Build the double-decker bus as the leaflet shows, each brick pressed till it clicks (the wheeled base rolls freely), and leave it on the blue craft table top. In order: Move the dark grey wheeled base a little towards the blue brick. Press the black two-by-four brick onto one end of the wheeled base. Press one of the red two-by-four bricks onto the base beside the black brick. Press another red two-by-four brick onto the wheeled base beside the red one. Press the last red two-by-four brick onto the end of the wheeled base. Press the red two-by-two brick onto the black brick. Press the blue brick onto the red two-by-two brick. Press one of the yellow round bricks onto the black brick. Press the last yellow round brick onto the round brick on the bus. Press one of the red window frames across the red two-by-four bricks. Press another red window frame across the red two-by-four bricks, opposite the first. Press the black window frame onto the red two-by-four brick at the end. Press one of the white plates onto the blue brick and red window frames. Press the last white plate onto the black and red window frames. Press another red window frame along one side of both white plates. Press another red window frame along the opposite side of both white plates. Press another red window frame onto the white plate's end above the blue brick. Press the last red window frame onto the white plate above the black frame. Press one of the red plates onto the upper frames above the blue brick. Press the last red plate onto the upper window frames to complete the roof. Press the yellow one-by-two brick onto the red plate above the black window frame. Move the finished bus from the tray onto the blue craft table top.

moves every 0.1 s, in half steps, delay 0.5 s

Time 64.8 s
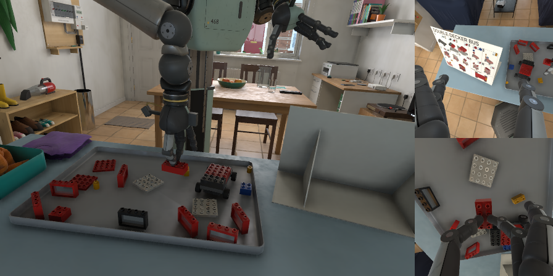C522 R490576399500600500531500595006t500490644i523579645m500514646r477585642e425469415 L563504435519576439402522497126t500576645i523397629m500426647r477397629e604412510

R561520543
R539522529499500497500r500497501
R520522517
R508514506
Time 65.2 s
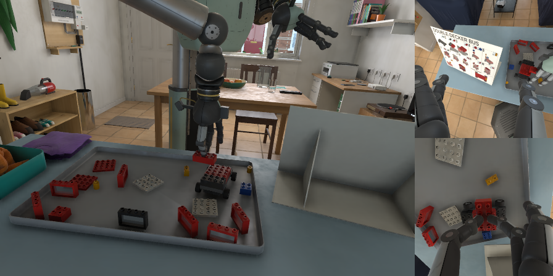C522 R506575411500600500531500595006t500490644i523578645m500514646r477582643e441470410 L563504435519576439402522497126t500576645i523397629m500426647r477397629e604412510

hold
R501500503
hold
hold
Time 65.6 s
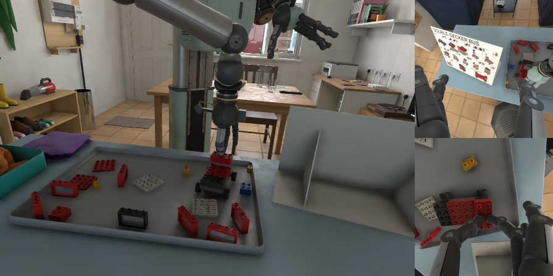C522 R516580417501600500531500595006t500490644i523578645m500514646r477578645e450474408 L563504435519576439402522497126t500576645i523397629m500426647r477397629e604412510

hold
R500504500496498503500e514496499
R500510496493498505500
R500508496
R499506497
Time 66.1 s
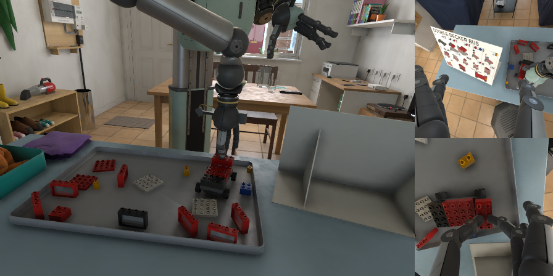C522 R516581417501600500531499595006t500490644i523578645m500514646r477577645e451475408 L563504435519576439402522497126t500576645i523397629m500426647r477397629e604412510

R498504499
R497504501
R499502502
R500502500
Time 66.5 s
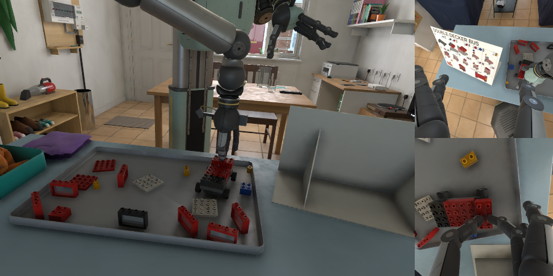C522 R516583416499600497530503595006t500490644i523578645m500514646r477577645e454475408 L563504435519576439402522497126t500576645i523397629m500426647r477397629e604412510

R499500502
R496500503
R498500504
R501500503
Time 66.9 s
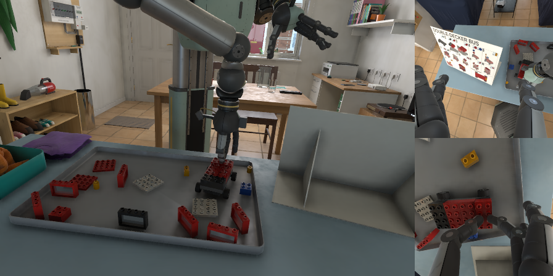C522 R516584416499600497530503595006t500490644i523578645m500514646r477577645e453475408 L563504435519576439402522497126t500576645i523397629m500426647r477397629e604412510

R504500502
R506500501
R504502502
R499502502
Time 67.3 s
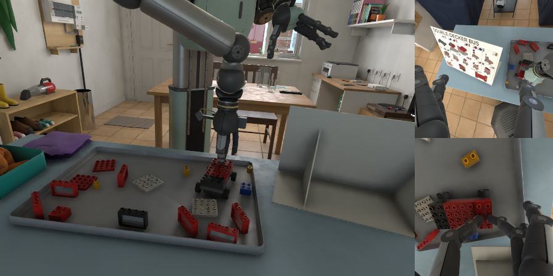C522 R516584416499600497530503595006t500490644i523578645m500514646r477577645e453475408 L563504435519576438402522497126t500576645i523397629m500426647r477397629e604412510

R496502503
R495502504
R495504504
R498506504
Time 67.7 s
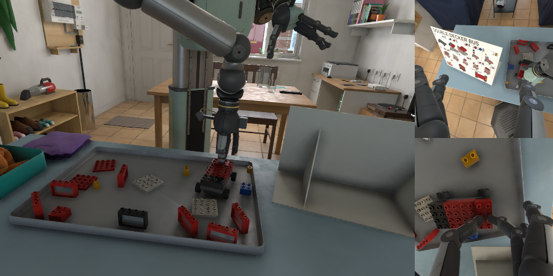C522 R516584416499600497530503595006t500490644i523578645m500514646r477577645e454475408 L563504435519576438402522497126t500576645i523397629m500426647r477397629e604412510

R499508502
R499510502
hold
hold
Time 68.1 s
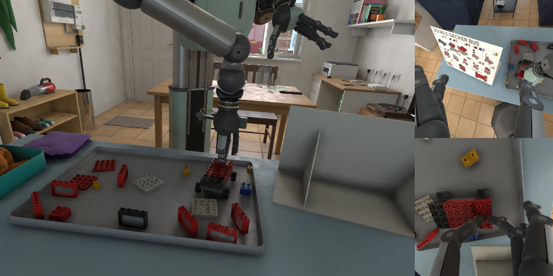C522 R516584416499600497530503595006t500490644i523578645m500514646r477577645e453475408 L563504435519576439402522497126t500576645i523397629m500426647r477397629e604412510

R498506504
R498504504m500483493
R498502504t500507496i500506497m500487495r500507497
R498500504t500499499i500514492m500495499r500514492
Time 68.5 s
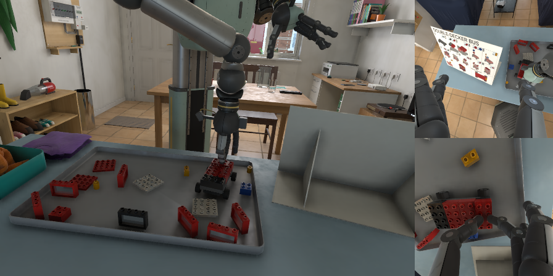C522 R516584415499600497530503595006t500490644i523578645m500514646r477577645e454476408 L563504436519576438402522497126t500576645i523397629m500426647r477397629e604412510

R498496504t500494501i500518490m500500501r500521487
R498494504t500493501i500520487m500502501
R501494503t500492501m500505501r500511492
Rt500495500m500503500r500507495
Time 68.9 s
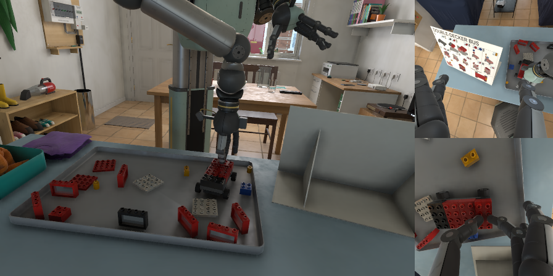C522 R516584416499600497530503595006t500490644i523578645m500514646r477579645e454476408 L563504435519576439402522497126t500576645i523397629m500426647r477397629e604412510

Rm500502500
hold
R500492500501500498500i500502498
R500484500504500497500t500501500m500499500
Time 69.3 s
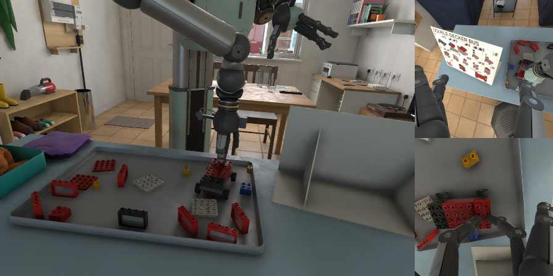C522 R516584416499600497530503595013t500484645i523600632m500515646r477598633e453475408 L563504435519576439402522497126t500576645i523397629m500426647r477397629e604412510

R498484499505500496500m500497499
R499486497505508496500t500506498i500500499m500491497r500497503
R498492499504544497500t500502500i500502498m500499500r500500499
R499496502503584499500t500504499i500502498m500495499r500499501e495510502
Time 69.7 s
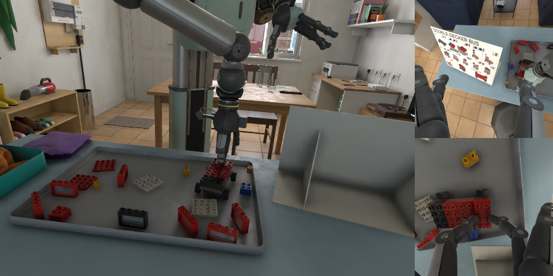C522 R516583416499600497530503595017t500482645i523601631m500516646r477602629e453475408 L563504435519576438402522497126t500576645i523397629m500426647r477397629e604412510

R499500502502602501500t500499501i500504496m500503502r500501499
R502498501502604501500i500503498r500503497
R501500503502606501500r500503497
R501498503502608501500i500504496e497510501
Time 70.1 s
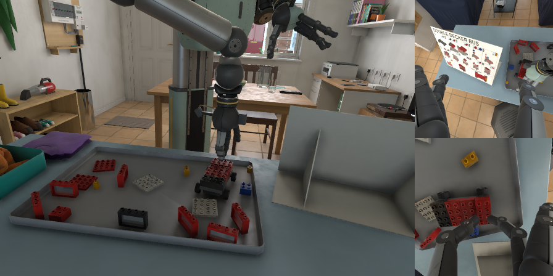C522 R516581415502600501543499590009t500485644i523598633m500511645r477602630e449475409 L563504435519576438402522497126t500576645i523397629m500426647r477397629e604412510

R498498504502604501500r500503497
R501498503500596500500i500502498
R501498503500562500500
hold
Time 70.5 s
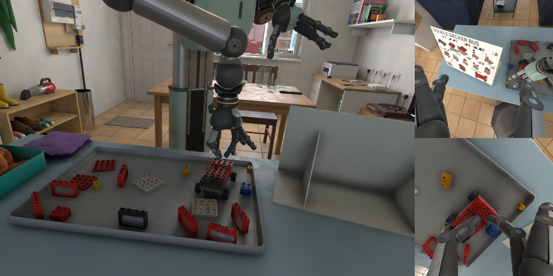C522 R516581415502600501594498534012t500484645i523600632m500513647r477601631e448478409 L563504435519576439402522497126t500576645i523397629m500426647r477397629e604412510

hold
hold
R500500504500500500500t500497500m500504500
Rt500493500m500507500
